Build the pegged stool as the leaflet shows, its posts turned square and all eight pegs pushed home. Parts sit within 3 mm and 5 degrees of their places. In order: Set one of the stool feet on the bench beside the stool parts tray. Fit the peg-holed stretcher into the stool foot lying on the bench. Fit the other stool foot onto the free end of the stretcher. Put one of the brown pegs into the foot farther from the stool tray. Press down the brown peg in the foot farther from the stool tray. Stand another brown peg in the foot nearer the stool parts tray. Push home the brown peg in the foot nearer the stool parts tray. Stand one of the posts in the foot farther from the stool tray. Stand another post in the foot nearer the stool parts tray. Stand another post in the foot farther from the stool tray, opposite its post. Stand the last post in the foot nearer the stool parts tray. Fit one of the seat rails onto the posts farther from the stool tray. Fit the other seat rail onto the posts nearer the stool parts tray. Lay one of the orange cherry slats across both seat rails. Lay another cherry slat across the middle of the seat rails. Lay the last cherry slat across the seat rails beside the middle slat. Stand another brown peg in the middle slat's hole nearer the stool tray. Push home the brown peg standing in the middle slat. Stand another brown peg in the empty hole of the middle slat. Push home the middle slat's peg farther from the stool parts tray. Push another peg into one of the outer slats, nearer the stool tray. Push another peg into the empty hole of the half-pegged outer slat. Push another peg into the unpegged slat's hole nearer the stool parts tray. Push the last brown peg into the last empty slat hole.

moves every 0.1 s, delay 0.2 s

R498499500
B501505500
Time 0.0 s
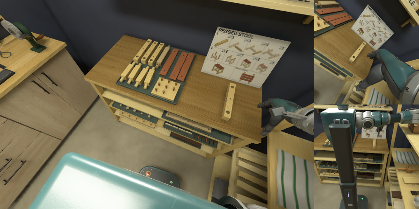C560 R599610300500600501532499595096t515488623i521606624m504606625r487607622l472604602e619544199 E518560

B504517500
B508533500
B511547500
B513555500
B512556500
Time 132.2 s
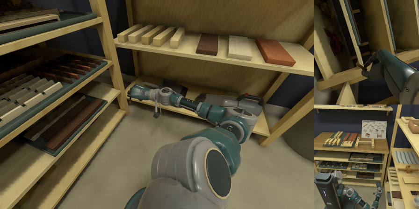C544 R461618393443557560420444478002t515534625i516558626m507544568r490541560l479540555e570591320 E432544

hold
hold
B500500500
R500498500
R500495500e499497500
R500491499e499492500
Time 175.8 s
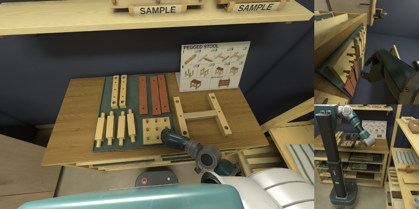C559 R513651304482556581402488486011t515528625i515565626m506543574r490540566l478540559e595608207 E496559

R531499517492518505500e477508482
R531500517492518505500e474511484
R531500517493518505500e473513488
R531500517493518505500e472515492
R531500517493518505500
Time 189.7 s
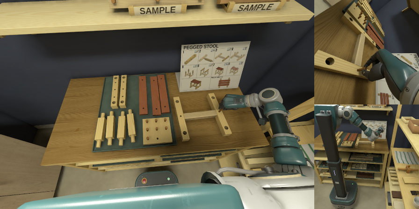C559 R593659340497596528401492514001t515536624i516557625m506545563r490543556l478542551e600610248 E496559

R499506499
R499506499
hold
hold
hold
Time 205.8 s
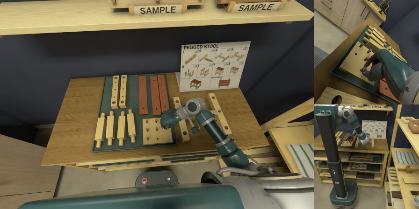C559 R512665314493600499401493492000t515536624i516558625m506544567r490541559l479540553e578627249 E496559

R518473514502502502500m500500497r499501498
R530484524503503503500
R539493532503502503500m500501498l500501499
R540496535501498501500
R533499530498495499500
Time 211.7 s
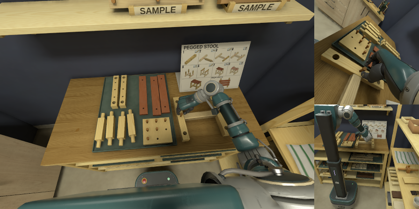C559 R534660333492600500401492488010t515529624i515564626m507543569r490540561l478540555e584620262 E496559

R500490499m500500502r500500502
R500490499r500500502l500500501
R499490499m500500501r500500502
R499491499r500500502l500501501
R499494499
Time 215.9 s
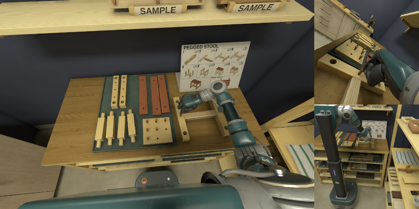C559 R535659334467594489406466491000t521544580i517551625m506544575r490540567l478539560e581621265 E496559

Ri500497499
hold
R500509499
R500512499i500496499
R500516499
R499520499i500494498
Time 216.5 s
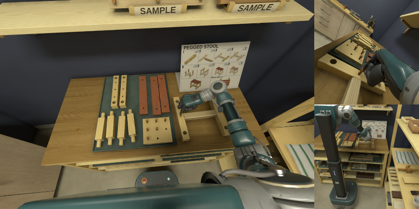C559 R535659335466594489407465491000t521544580i517551626m506544575r490540567l478539560e581621266 E496559

R499524499i501493498
R499528499
R500532499
R499536499
R499502504500500500500i501491497
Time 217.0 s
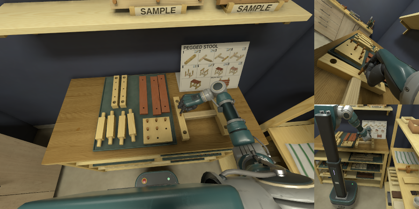C559 R535660336465593490407464490000t521544580i517551625m506544575r490540567l478539560e581621268 E496559

hold
Ri501491497
Ri500499499
hold
R500501495500500499500i500499500
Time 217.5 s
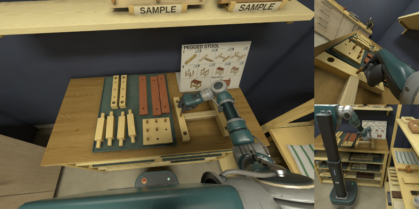C559 R534659335463592489408462490000t521544580i518544623m506544575r490540567l478539560e580620265 E496559

R500501497i499502501
hold
hold
R499500498
R499495498i499502501
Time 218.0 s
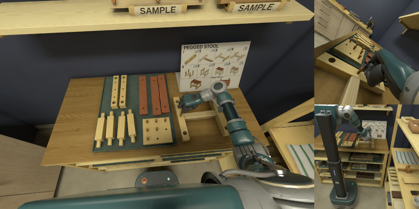C559 R535659335464593489408463490000t521544580i518546624m506544575r490540567l478539560e580621266 E496559

R499490498
R499486499
R499487498501500499500
R498491498502500496500
R498497496502500494500
R498500496502500493500
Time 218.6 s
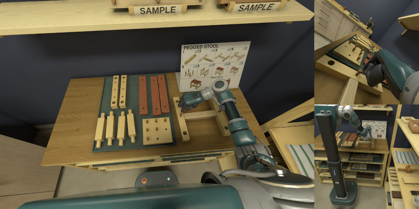C559 R535655335465593490407464490000t521544580i517548624m506544575r490540567l478539560e581620265 E496559

R498501496503500493500
R498501496503500493500
R498501495503500493500
R498501495503500493500
R498501496503500492500
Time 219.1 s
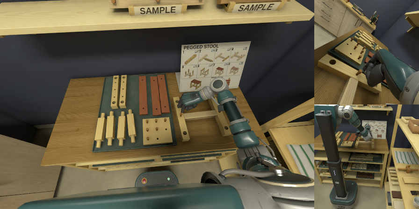C559 R534655334476597494404475489000t521544580i517548624m506544575r490540567l478539560e583619263 E496559

R498501497503500492500
R498500497503500493500
R498501496503500494500
R498501496502500495500
hold
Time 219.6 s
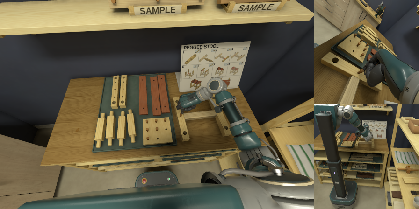C559 R534656332488599499401488488000t521544580i517548624m506544575r490540567l478539560e585619262 E496559

hold
hold
Ri500501500
Rt500500510i499510503
Rt498490532i497530505
Rt496464543i498547501
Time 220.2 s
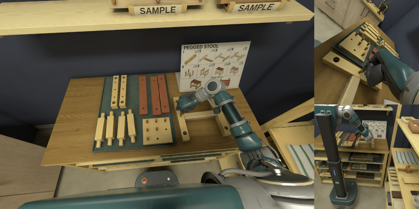C559 R534656332493600500401493488000t521544580i517548624m506544575r490540567l478539560e586619261 E496559

Rt495446532i499546497
Rt497457514i501531495l501500500
Rt498475500
Rt499490498i500504499
hold
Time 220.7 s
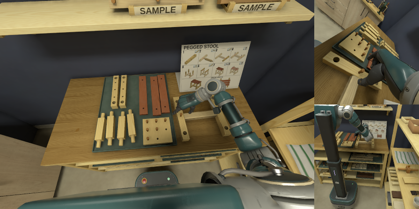C559 R534656332493600500401493488061t516497625i515602625m506544575r490540567l478539560e586619261 E496559

Rt500505501i500497501
Rt500512501i500492501
Rt500512501i500488501
Rt500511500i500489500
Rt500511500
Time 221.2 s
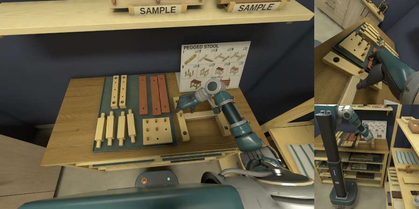C559 R534656332493600500401493488063t515494625i515601625m506544575r490540567l479539560e586619261 E496559

Rt500511500i500493499
Rt500512500i500489500
Rt500510500i500488500
Rt500509500i500488500
Rt500509500i500488500
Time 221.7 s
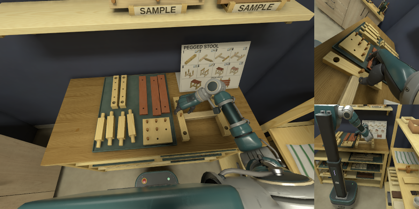C559 R534656332493600500401493488038t515512625i515585625m506544575r490540567l479539560e586619261 E496559

Rt500508500i500489500
Rt500503500i500495500
Rt500504500i500496500
Rt500504499i500495499m500500499r500500499
Rt501515496i502484496m500500497r500500497l500500498
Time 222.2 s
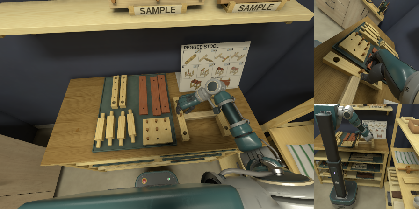C559 R534656332493600500401493488017t515524625i515568625m506544575r490540567l479539560e586619261 E496559

Rt500505499i500496499m500500499r500500499l500500499
Rt500498501i499504501m500500501r500500501l500500501
Rl500500501
Rr500500501
hold
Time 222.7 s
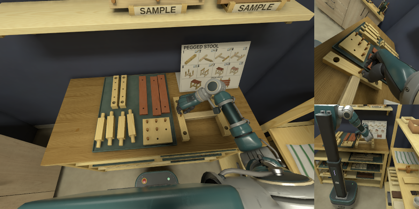C559 R534656332493600500401493488006t515532623i516561624m506544573r490540565l479539559e586619261 E496559

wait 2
Ri500502500
Rt517506500i500511501m500500508r500500502
Rt541525490i501539497m498512533r500500517l501498506
Rt550545475i503562483m496557550r496528548l496510532
Rt533557460i509559476m495599526r493580545l486547544
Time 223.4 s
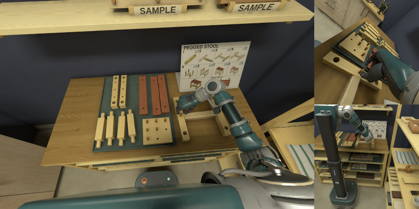C559 R534656332493600500401493488013t524530625i515572626m506543579r490540568l478539560e586619261 E496559

Rt503555457i509539476m500595494r493599515l480576524
Ri508517485l483572495
Rt494514487i504506494l490537485
Rt497499502i498489510m501494505r500504497l497511491
Rt496485511i491458527m499452521r501477512l500491506
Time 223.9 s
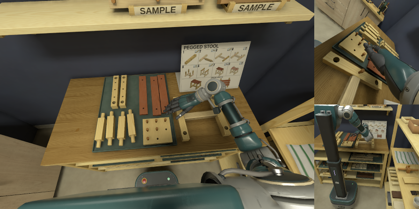C559 R534656332493600500401493488030t561601575i525641600m504649606r483637606l459614594e586619261 E496559

Rt486472514i491426527m500408503r504426510l509457514
Rt475460507i496420513m502407464r507407473l518427492
Rt468458495i499450501m503443453r506431449l518435465
Rt476469492i500479497l519467460
Rt486483496i500495499r501497480l507495477
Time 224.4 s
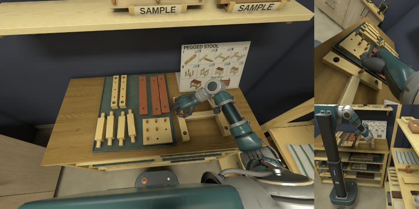C559 R534656332493600500401493488000t541569588i517563628m505550597r488551600l463553596e586619261 E496559

Rt495496498i500498500m500500494r500500495l501499492
R500499499t497497499i501495498l501500495
R501499500499500503500l500500497
R502499502497501507500
R502499503495501510500i499502501
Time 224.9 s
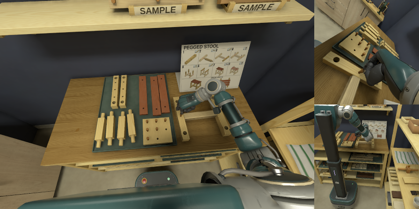C559 R535656332492600500401492488000t522545581i517548625m506544574r490541567l479539561e586619261 E496559

R503499503495500510500i499502501
R503500502495499510500
R503500502495500510500
R502502502496500509500
R502505501497500507500
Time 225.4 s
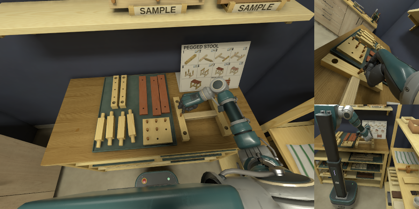C559 R536656333476597492404475490000t521544581i517548624m506544574r490541567l478539560e584619263 E496559

R501509500
R500510499
R499510498
R499508498
R500507498
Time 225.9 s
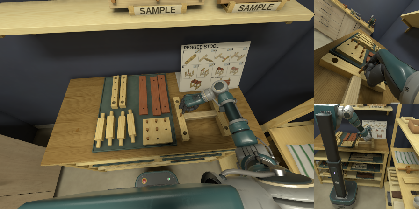C559 R536659334468594489406467491000t521544581i517548624m506544574r490541567l478539560e582620265 E496559

hold
R499506498
hold
hold
R499503498
R499499498
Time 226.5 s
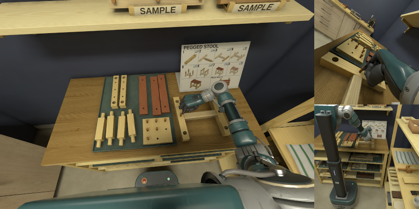C559 R536660334467594489406466491000t521544581i517548625m506544574r490541567l478539560e582620265 E496559

R497496498
R495493498
R495494498500500500500
R496500499
R497506499
R498509499
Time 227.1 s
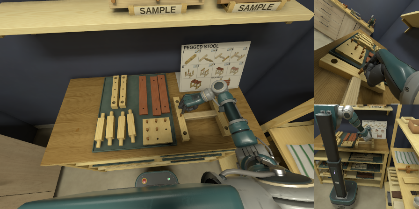C559 R535658334468594489406467491000t521544581i517548625m506544574r490541567l478539560e582620264 E496559

R499509498
R499509498
R499511498
hold
hold
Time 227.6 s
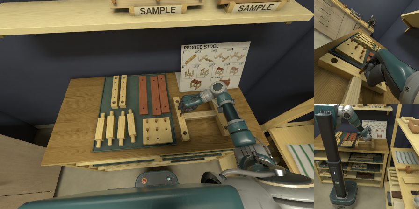C559 R535660334467594489406466491000t521544581i517549625m506544574r490541567l478539560e581620265 E496559

R501509498i500498499
R501508498
R502508498
Ri500498500
R502507497i500497499
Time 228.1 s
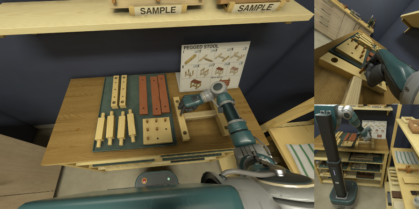C559 R535661334467594489407466491000t521544581i517551625m506544574r490541567l478539560e581620266 E496559

hold
Ri501494498
R499505498i501497499
hold
Ri500498499
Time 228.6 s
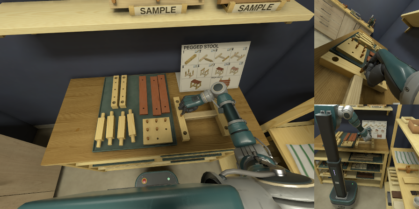C559 R536661334467594489406466491000t521544581i517547624m506544574r490541567l478539560e582620265 E496559

hold
hold
hold
R500508498
R500512497
R500515497
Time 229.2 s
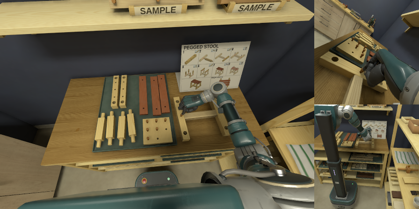C559 R536661334467594489406466491000t521543581i518546624m506544574r490541567l478539560e582620265 E496559

R500516497
R500515497
R500514497
R500517497i500499500
R501517497i500500501
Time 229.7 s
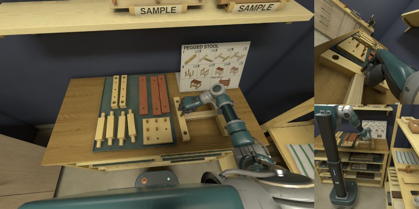C559 R536665334467594489407465491000t521543581i517546624m506544574r490541567l478539560e581621266 E496559

hold
R500518497
hold
hold
R498507496
R498496496i500496499
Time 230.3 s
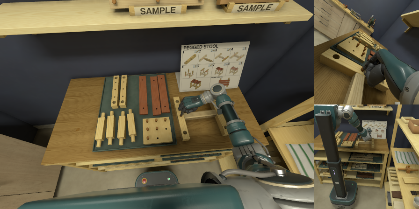C559 R536664335466593489407465490000t521544581i517550625m506544574r490541567l478539560e580621267 E496559

R498487498499501498500i501495499
R498479501499502498500i501495499
R497475507498504495500i500501500
R496476513496506492500
R496479519495508491500i500502501
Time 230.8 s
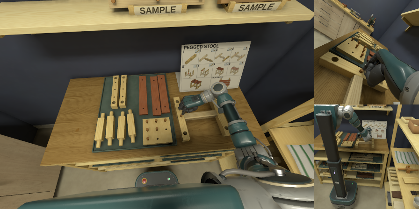C559 R536660333468594488406467492000t521544581i518545624m506544574r490541567l478539560e582620264 E496559

R496483519495508491500
R497487515496507493500
R497491509497505495500i499502501
hold
hold
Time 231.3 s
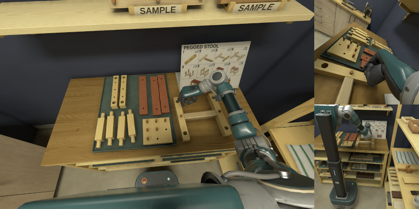C559 R535651341479596484402480506000t521544581i518546624m506544574r490541567l478539560e582617271 E496559

R499500499500500499500
hold
hold
Rt500501502i500503501m500500501
Rt499499518i499517504m500500512r500499504l500499501
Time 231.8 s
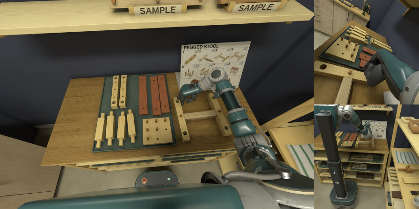C559 R535650343482597482402483508000t521544581i517548625m506544574r490541567l478539560e582616273 E496559

Rt497481538i500535504m499511533r499501525l501497514
Rt495458541i501544501m498541547r498527550l499510538
Rt496448524i504539496m498555538r498554549l494543546
Rt498463506i502523496m499545517r499563528l493563529
Rt499481498i503515496m500524502l496555505
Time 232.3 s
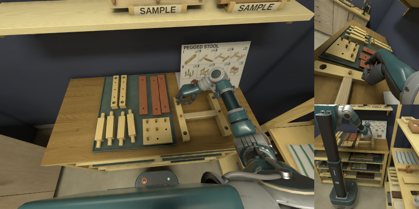C559 R535650343482597482402483508023t518528617i517578629m505555608r489542594l478536577e582616273 E496559

Rt499492498m500513499r500517499l500524495
Rr500507499l500510495
hold
Rt500499500
B500507506
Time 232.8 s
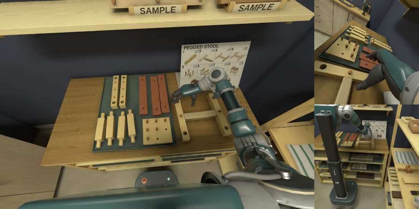C559 R535650343482597482402483508096t515489623i521603625m504605625r488605622l473598605e582616273 E496559

B500520517
Rl500502499 B499537532
B498551544
B497561552
B497564554
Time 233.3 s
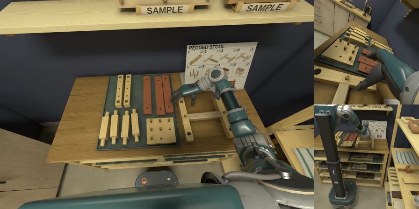C559 R533650343481597482402482508096t515488623i521603625m504606625r488607622l472603603e579616273 E496559

B497562553
B497555548
B497544539
B498530526
B500513512
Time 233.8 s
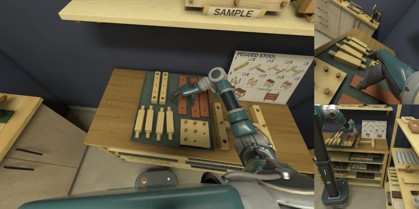C559 R535650342482597482402483508096t515488623i521603625m504606625r488607622l472604602e583616272 E496559

hold
hold
hold
hold
hold
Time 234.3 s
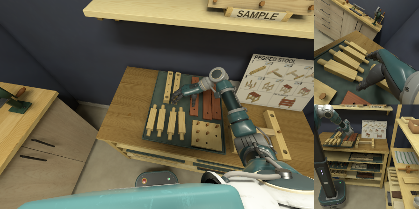C559 R535650343482597482402483508096t515488623i521603625m504606625r488607622l472604602e582616273 E496559

hold
hold
hold
hold
hold
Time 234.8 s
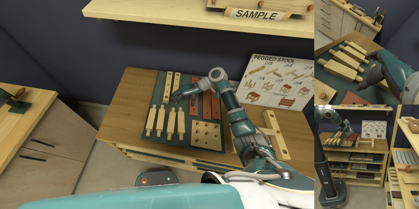C559 R535650343482597482402483508096t515488623i521603625m504606625r488607622l472604602e582616273 E496559

R490501496497500499500t500505501i500496500m500494500r500495500l500497502
R481503494494501497500t500510501i500490500m500489500r500489500l500492504
R469506491491501496500t500512501i500490500m500487500r500488500l500491505
R462507489488502495500t500513500m500488500r500489500l500492504
R456509487486502494500t500512500i500493499m500488500r500488500l501493503
